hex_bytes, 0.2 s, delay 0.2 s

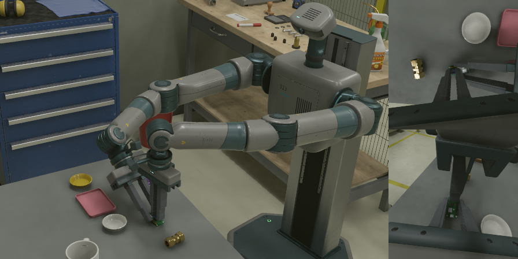R -69 1012 1305, 53 64 -56, -73 0 -69, 29. L -56 994 1291, 0 100 0, -70 0 72, 13. Camera 1029, 2 48 88, 100 -5 0

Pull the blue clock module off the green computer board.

8088017F8800800800D8E800801800800800800F2B
